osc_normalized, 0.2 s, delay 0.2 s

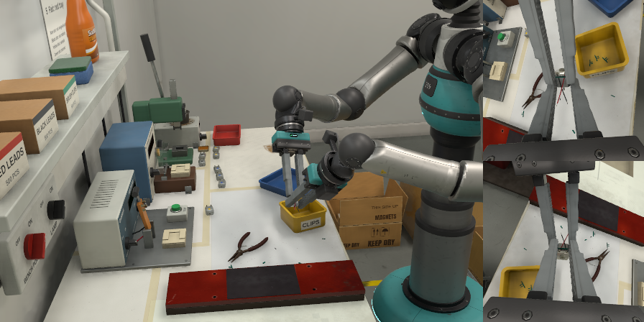R 454 217 884, 3 70 -72, 96 18 21, 16. L 455 231 864, 43 -53 -73, -90 -26 -34, 20. Camera 600 1230 1411, -3 -92 -40, -100 5 -5

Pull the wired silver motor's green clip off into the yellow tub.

[-0.004, 0.009, 0.023, 0.000, 0.000, 0.000, 0.76, 0.000, 0.000, 0.000, 0.000, 0.000, 0.000, 0.74]
